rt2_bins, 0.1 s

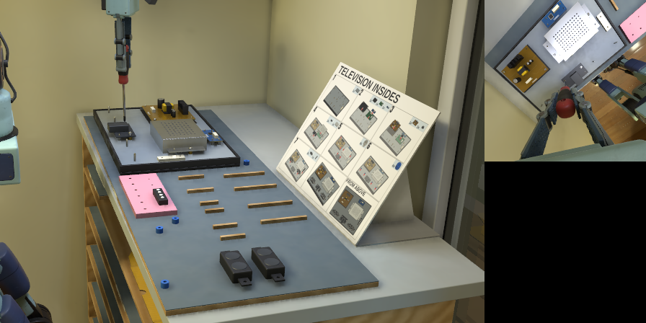R 382 299 217, 0 0 -100, -45 -89 0, 30. Base. Camera 57 -1533 644, 32 88 -35, 95 -32 4

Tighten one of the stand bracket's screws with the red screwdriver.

0 128 128 128 128 128 169 225 128 128 128
